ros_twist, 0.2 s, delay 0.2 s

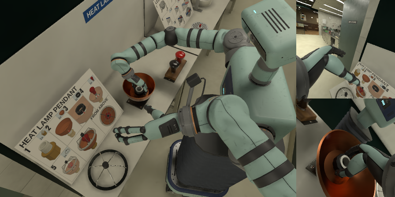R 461 -140 74, 0 0 -100, -94 34 0, 48, tips 14 8 104, 19 69 105, 3 68 105. L 387 262 515, 75 -41 -53, -54 -83 -13, 81, tips 13 10 103, 18 -89 104, 3 -89 105. Base. Camera 320 475 935, 8 -55 -83, -99 -16 0

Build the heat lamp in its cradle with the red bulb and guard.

right_twist: {linear: {x: 0.000, y: 0.003, z: 0.000}, angular: {x: 0.00, y: 0.01, z: -2.00}}
right_gripper: {position: 0.033}
right_thumb: {thumb_x: 0.000, thumb_y: 0.000, thumb_z: 0.000}
right_index: {index_x: 0.000, index_y: 0.000, index_z: 0.000}
right_middle: {middle_x: 0.000, middle_y: 0.000, middle_z: 0.000}
left_twist: {linear: {x: 0.000, y: -0.002, z: 0.001}, angular: {x: 0.00, y: 0.00, z: 0.00}}
left_gripper: {position: 0.081}
left_thumb: {thumb_x: 0.000, thumb_y: 0.000, thumb_z: 0.000}
left_index: {index_x: 0.000, index_y: 0.000, index_z: 0.000}
left_middle: {middle_x: 0.000, middle_y: 0.000, middle_z: 0.000}
cmd_vel: {linear: {x: 0.000, y: 0.000}, angular: {z: 0.00}}
